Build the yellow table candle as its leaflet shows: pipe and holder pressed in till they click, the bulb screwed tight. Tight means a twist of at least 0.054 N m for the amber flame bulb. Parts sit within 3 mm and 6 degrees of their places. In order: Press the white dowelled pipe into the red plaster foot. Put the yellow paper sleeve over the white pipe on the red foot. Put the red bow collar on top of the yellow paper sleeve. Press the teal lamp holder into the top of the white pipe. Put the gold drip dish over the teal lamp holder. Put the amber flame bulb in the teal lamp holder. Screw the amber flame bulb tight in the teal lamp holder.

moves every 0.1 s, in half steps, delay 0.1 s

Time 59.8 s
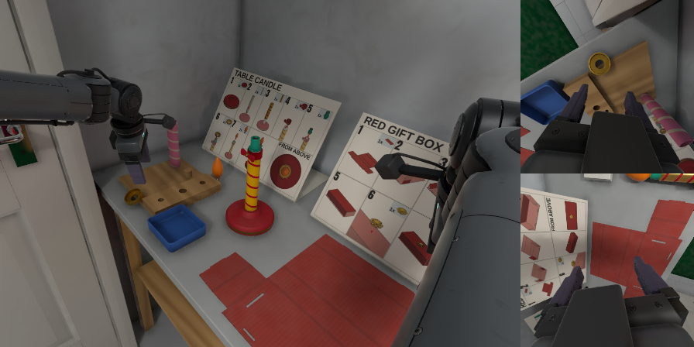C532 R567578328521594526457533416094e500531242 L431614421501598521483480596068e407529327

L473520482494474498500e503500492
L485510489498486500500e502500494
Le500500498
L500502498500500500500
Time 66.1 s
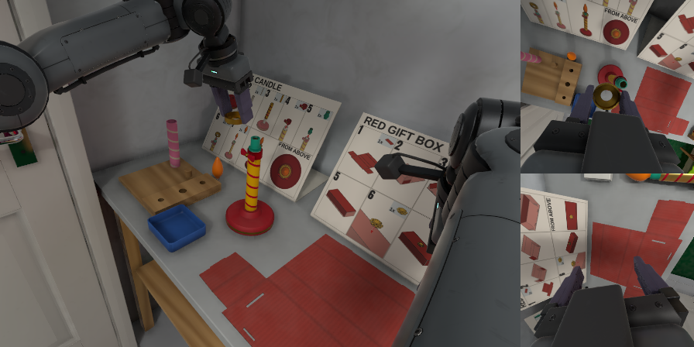C532 R567578328521594526457533416094e500531242 L494565409524594523576496435048e425531341

L551506492504528504500e516496529
L537506495502522504500e510498519
L518502498500512502500
L506500499
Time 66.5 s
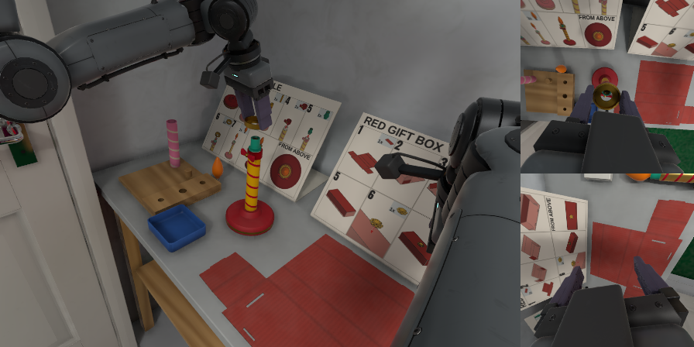C532 R567578328521594526457533416094e500531242 L504566408524595519562500421048e429531347

hold
hold
hold
L500510500502500500500
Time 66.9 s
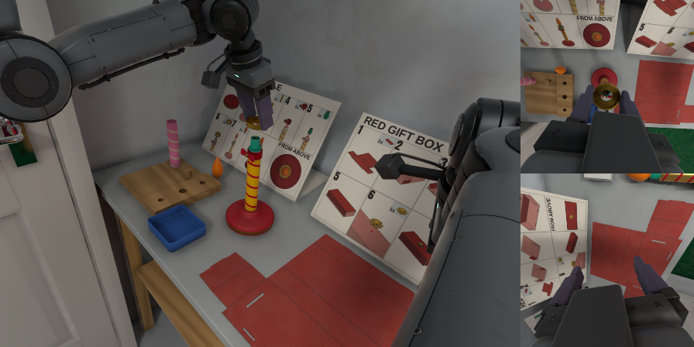C532 R567578328521594526457533416094e500531242 L504566407525595519561500421048e429530347

L498522500
L496528502
L500528500
L500522500
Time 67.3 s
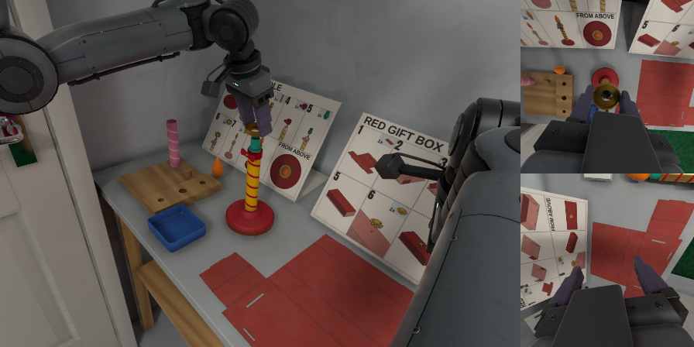C532 R566578328521594526457533416094e500531242 L504571408524595520561501421048e422530353

L500516500
L500512498
L500510500
hold
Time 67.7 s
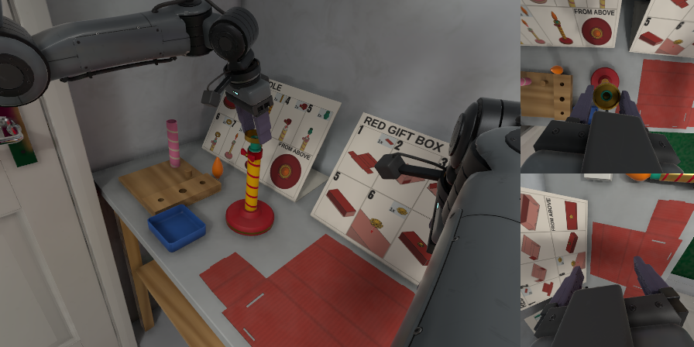C532 R567578328521594526457533416094e500531242 L504575407524595520561501421048e417530358

hold
hold
L500510500
L500522500
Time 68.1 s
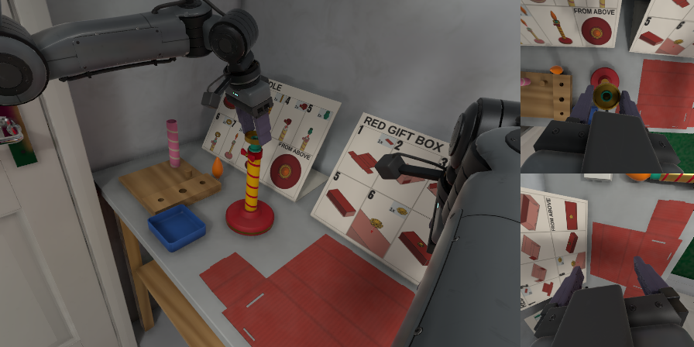C532 R567578327521594526457533416094e500531242 L504576407524595520561501421048e416529360

L500524500
L500518500
L500510500
L500504500
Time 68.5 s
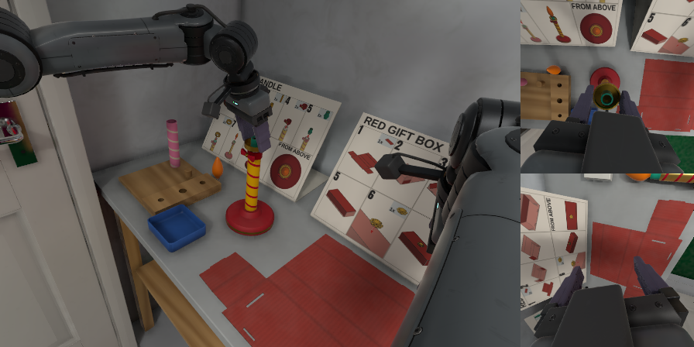C532 R567578328521594526457533416094e500531242 L504580408524595520561501421048e413528363

hold
hold
L500500500
hold
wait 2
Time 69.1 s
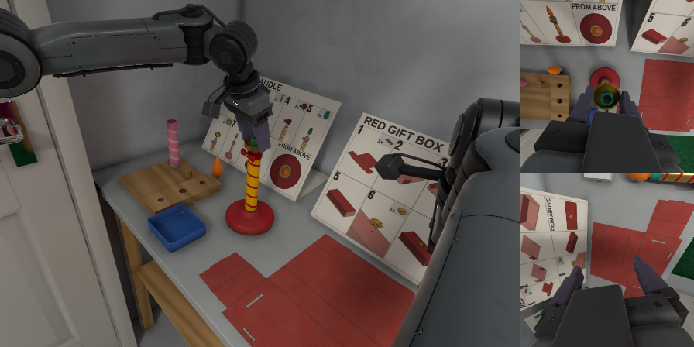C532 R567578328521594526457533416094e500531242 L504580408524595520561501421048e413528363

L500500500500500500518
hold
hold
hold
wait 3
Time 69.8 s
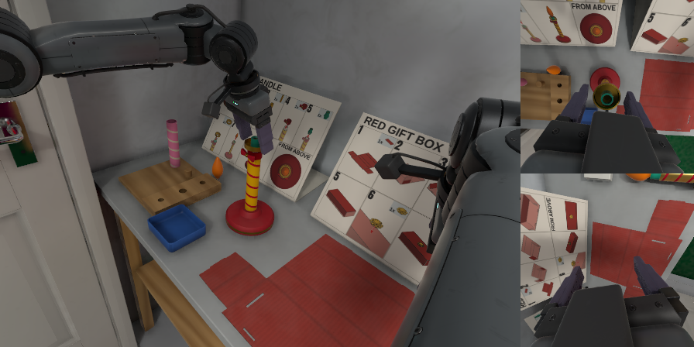C532 R567578328521594526457533416094e500531242 L504580408524595520561501421066e413528363

hold
L496488496
L493474493
L489458491498498502500
L482448495498498504500
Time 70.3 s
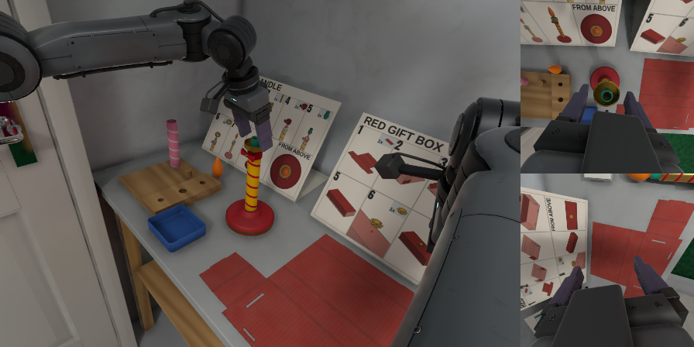C532 R566578328521594526457533416094e500531242 L503577407525595520561501421066e414529360

L473460512496496506500
L463480535493496507487
L459504557493496509500
L456524571491494511500
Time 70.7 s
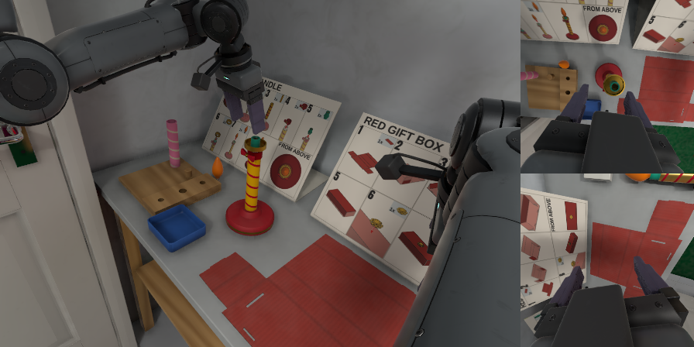C532 R567578327521594526457533416094e500531242 L498568410521596517563500422066e432530343

L455536579491492511500
L461542577491494509500
L461550577491494511500
L464554573491494509500
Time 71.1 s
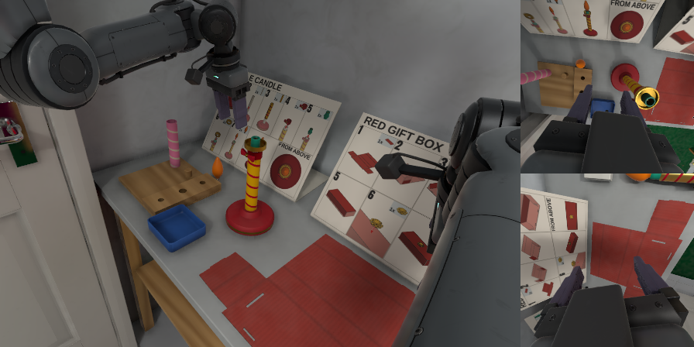C532 R567578328521594526457533416094e500531242 L488576426513599511566499425053e435529354

L468560568493494509500
L471564562493494509500
L476564552493494509500
L481560539493496507500
